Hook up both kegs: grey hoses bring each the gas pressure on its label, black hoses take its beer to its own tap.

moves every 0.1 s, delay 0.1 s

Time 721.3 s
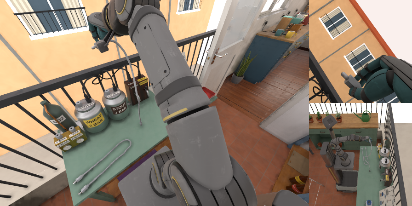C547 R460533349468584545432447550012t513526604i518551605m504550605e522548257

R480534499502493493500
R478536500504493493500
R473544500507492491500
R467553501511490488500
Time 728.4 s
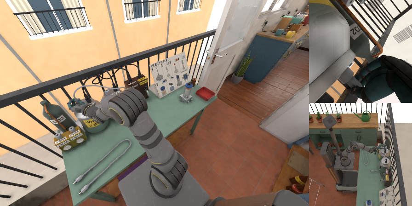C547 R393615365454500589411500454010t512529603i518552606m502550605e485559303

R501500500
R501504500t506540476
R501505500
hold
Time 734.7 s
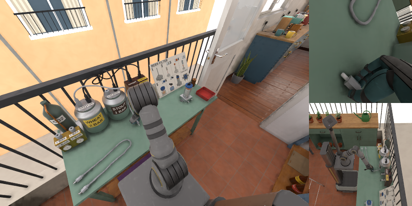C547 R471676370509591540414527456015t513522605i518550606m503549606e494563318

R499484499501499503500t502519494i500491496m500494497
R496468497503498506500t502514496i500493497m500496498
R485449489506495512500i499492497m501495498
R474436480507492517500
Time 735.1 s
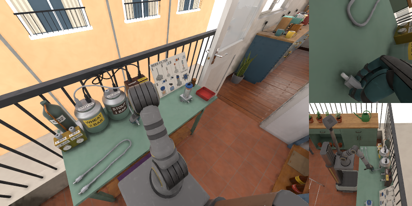C547 R471671370506591541414525456012t513525604i518550605m503549605e496561315

R464430473508488520500
R460429470509486522500t501515495i499491497
R458430469511485523500t501518494i500489496m500494498
R458431469512485525500t501519493i500488495
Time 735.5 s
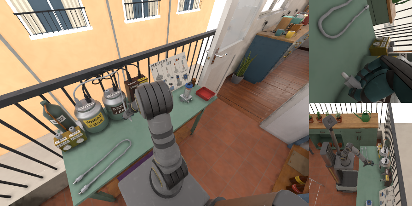C547 R459649362482585549415512448012t513525604i517550605m504549605e504550301

R458431470513485526500m500494497
R459432471514485526500i499488496
R458433471516485527500
R457435472517485527500
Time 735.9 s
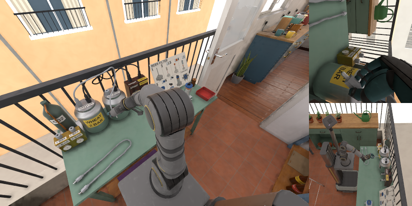C547 R444625352450567555424497434011t513526604i518550605m503548605e511546288

R452441473518485527500
R445450475517486525500
R436474479516489521500
R430500484513491517500
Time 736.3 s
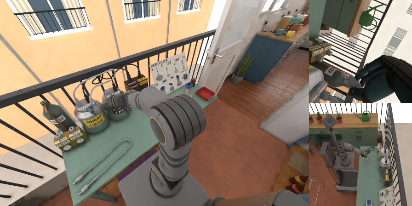C547 R427603343424536555439491421011t513526604i518550605m503549605e514545283

R430528491511495512500
R432547497509498508500
R436559500508500505500
R439563502508501505500
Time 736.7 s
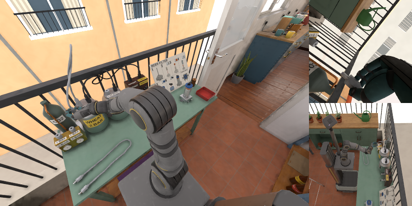C547 R403607338416516552447494416011t513526604i518550605m503549605e500549294

R447562502508501505500
R457560503508502506500
R472552503506501505500
R486543503505501504500
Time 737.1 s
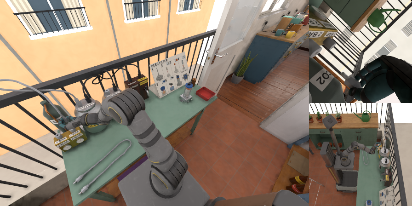C547 R384626339416505553447498416011t513526604i518550605m503549605e482564307

R496527502
R500514501t501516495i499490496
Rt501513496i499491497m500495498
hold
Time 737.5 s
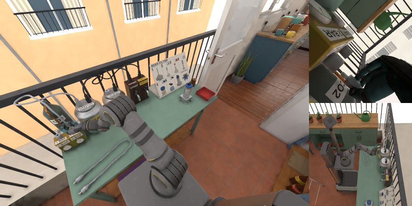C547 R380637340416500554446500416011t513526604i518550605m503549605e475573311

hold
R501500501
hold
R502500501
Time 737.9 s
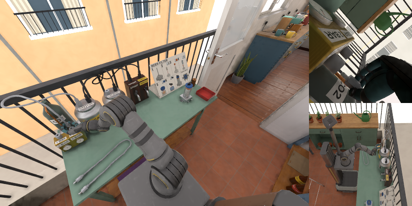C547 R380638340416500554446500416012t513525604i518550605m503549605e475573311

R502500502
hold
hold
hold
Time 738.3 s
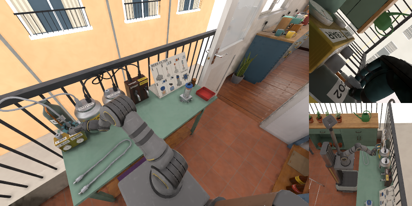C547 R380638340416500554446500416012t513525604i518550605m503548605e475573312

hold
hold
hold
hold
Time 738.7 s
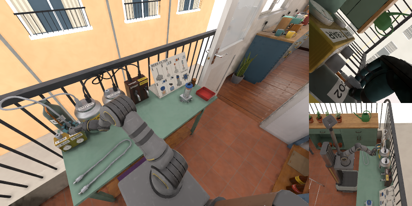C547 R380638340416500554446500416012t513525604i518550605m503548605e475573312

hold
hold
hold
hold
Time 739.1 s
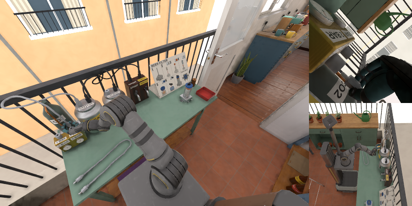C547 R380638340416500554446500416012t513525604i518550605m503548605e475573312

R501500498
R502502496
R502504495
R502505497
R501506500
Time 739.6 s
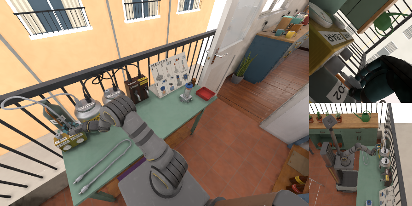C547 R381639339416500554446500416012t513525604i518550605m503548605e475573311

R501506501
R501505501
hold
hold
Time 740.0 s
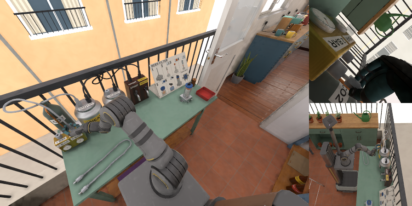C547 R381641339416500554446500416012t513525604i518550605m503548605e474574312

hold
Rt501516495i499489496m501495498
Rt501518493i499488495m501494497
Rt502522492i499485494m501493497
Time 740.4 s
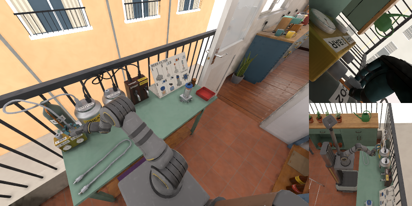C547 R381641339416500554446500416012t513525604i518550605m503549605e474574312

R500501502t504534483i499478489m501488495
R499503503t505538478i499474486m501486493
R499505503t506539477i499473485m500485492
R501507503
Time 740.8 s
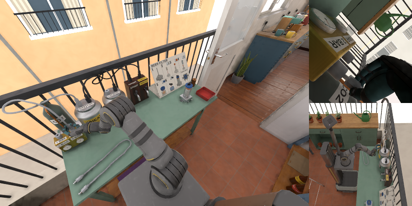C547 R381641339416500554446500416010t513527604i517550605m505549605e474575312

R502510504m497485492
R502510505
R502513506
R502514506
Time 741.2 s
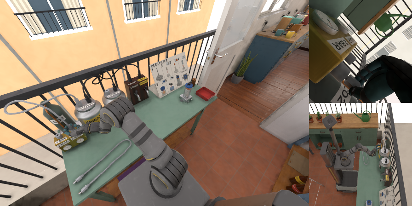C547 R380642340416499554446500416010t514527604i517549605m506548605e473576313

R503516506
R503517506
R502514504
R501514503
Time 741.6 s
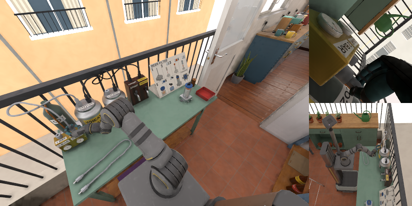C547 R380644340416498554446499416010t513527604i517550605m505549605e472578314

R501514501
R501513500
R501508500
R501500500
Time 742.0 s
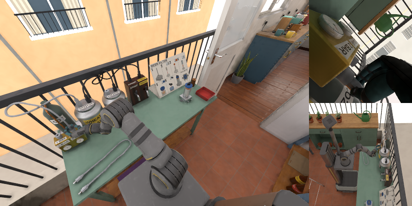C547 R380645340416498554446499416011t510527604i516550605m505550606e471579314

R501496500
R501493500
R501493500
Rt505537479i499474487
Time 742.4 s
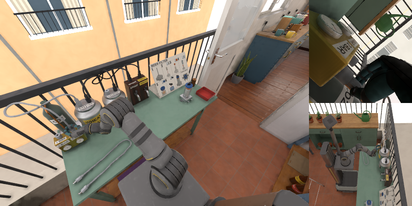C547 R381644339416500554446500416011t513527604i517550605m506550606e473577313

R501499500
R501504500t503539477i499473485
R500505501
R501505501
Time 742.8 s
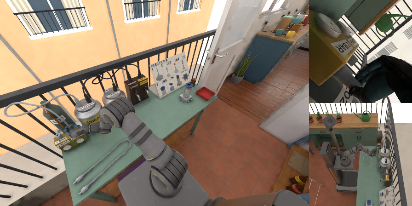C547 R381643339416500554446500416010t514527604i518550605m505548605e473576313

hold
hold
R501502500t501524490i499484493m499492496
R501501500t500502500i500498500m500499500
Rt500499500i501501500m501501500
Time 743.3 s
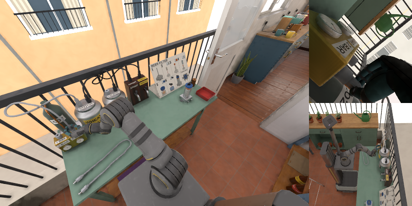C547 R380644339416499554446500416011t512526604i516550605m504549606e473577313

R500500501t501499500i501502500m501501500
Rt500499499m501502499
Rt500499499i500502499m500502499
Rt500494500i500507500m500509500
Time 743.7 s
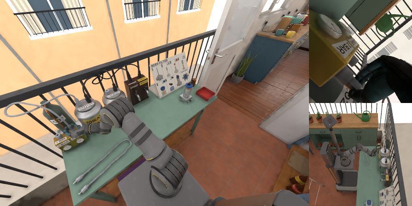C547 R380644339416500554446500416016t513523604i517552605m505552606e473577313

Rt500493500i500509500m499511499
R501499500t500495501i500507501m499508500
Rt500498500i500503500m499503500
R503499499t500498500i501503500m499502500
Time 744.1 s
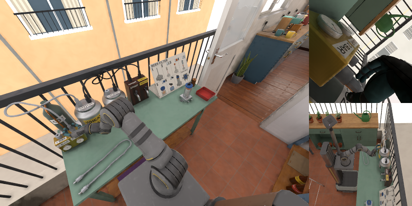C547 R381644339416500554446500416031t512517604i517561606m505562605e473577313

R513499493498501500500t500497500i501503500m499502500
R525499483496503500500
R541500469491507499500i500502500
R550502457486511498500m500501500
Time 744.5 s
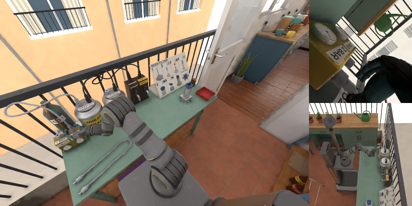C547 R386644336417502556444498417036t512515604i518563606m504563605e474574312

R548506450479515496500
R540509448474519494500
R526512451471521493500
R517513454470522493500
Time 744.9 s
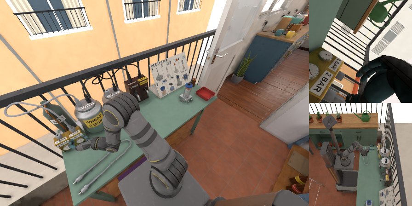C547 R401647320429521567430482431038t512514604i518564605m504564605e479566307

R509513458469522493500
R506512461469523493500
R505510463468524494500
R506509464467525494500
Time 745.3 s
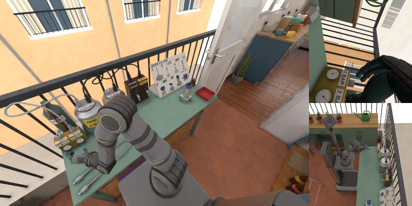C547 R405652306450551570413469462038t512514604i518564605m504564605e478562300

R507509464466525494500
R509508464465526494500e502495493
R510508465464527493500
R512508466463528493500
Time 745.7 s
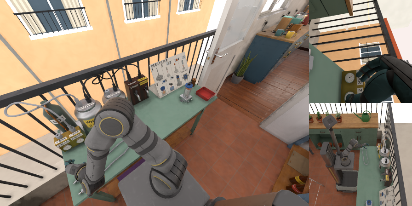C547 R408656293474579555406467503038t512514604i518564605m504564605e478560296

R513510466463529492500
R514511467463530491500
R513515471465529489500
R512518475468526488500
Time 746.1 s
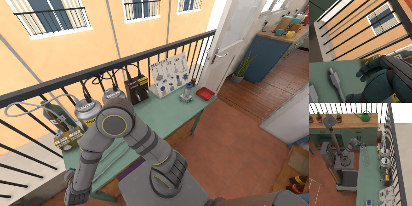C547 R413660280496598521412486545038t512514604i518564605m504564605e479560296

R509523483475520488500e489517517
R505525490482513490500
R503519496490507493500
hold
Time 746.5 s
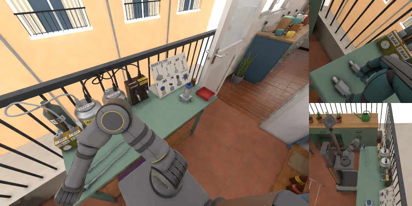C547 R416668273510599492425513564038t512514604i518564605m504564605e476564300

R501502501
hold
hold
R500510501500501500500t500505500i500495500m500495500
R500520501500502500500
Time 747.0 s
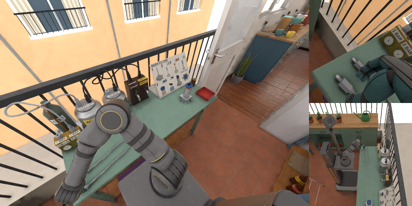C547 R416670272512599490426516565037t512514604i518564605m504564605e475566302

R500523500t500505500i500494500m500495500
R501517500t500504500i500494500m500495500
R501509501t500504500i500494500m500495500
Rt500504500i500494500m500495500
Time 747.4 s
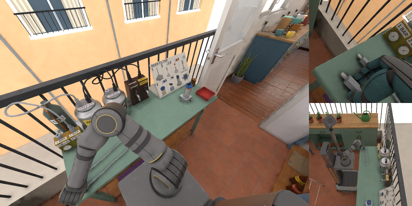C547 R416676272512599490427516567025t513520604i518557606m504558605e471570302

Rt500504500i500494500m500495500
R501501500t500504500i500494500m500495500
R501501500t500499500m500495500
Rt500499500i500499500m500495500
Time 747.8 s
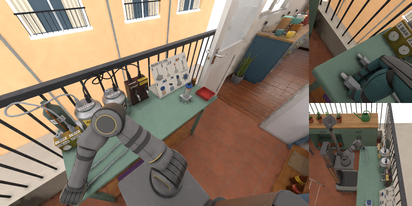C547 R416677272511599490427515567016t513523605i518552606m504551605e470571302

Ri500500499m500495500
Rm500495500
Rt501505499i500496499m500499499
R501498501501500500500t501513497i499491498m500497498
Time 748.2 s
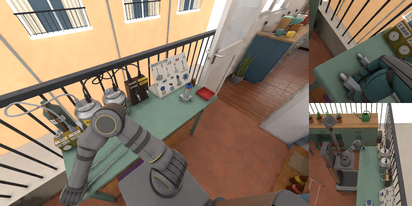C547 R416677272511599490427515567016t512521605i518551605m504547606e470571302

R501484505504498501500t502521494i499487496m500495497
R501468512510495502500t502522493i499487495m500494497
R502454529521490501500i499486495m500493497
R503450546531486499500t502521493
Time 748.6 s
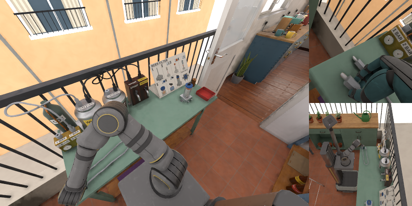C547 R416671275510599497425510565012t513524605i518549605m503547605e473568301

R503450557538483496500i499486494
R502452560542481493500m501493497
R499454561543482491500
R494456561543483490500
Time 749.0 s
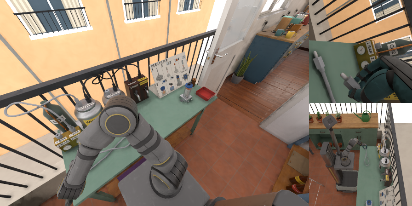C547 R417654295511590541413489548011t513524605i518548605m503546605e482558295

R481460559542483489500
R466465555540481489500
R448473544538478489500e478518511
R436482534536476490500
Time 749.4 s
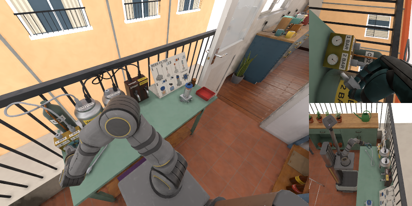C547 R409640316508559580403484521011t513523605i518548605m503546605e483556294

R426490523534475492500
R422495517532475493500
R424499515530477496500
R432501514526480498500
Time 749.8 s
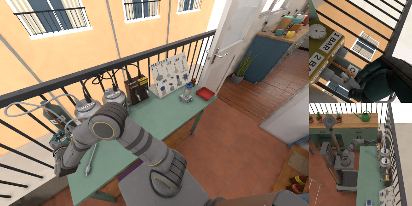C547 R384634325487523596401493489011t513523605i518548605m503546605e472566297

R449509513520485499500
R467515509513490499500
R484514506507494499500
hold
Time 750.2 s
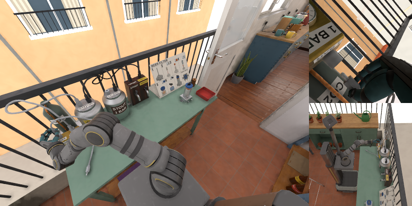C547 R367637329472501596404500472011t513523605i518548605m503546605e463578298

hold
Rt501522492m501495497
hold
R500500500
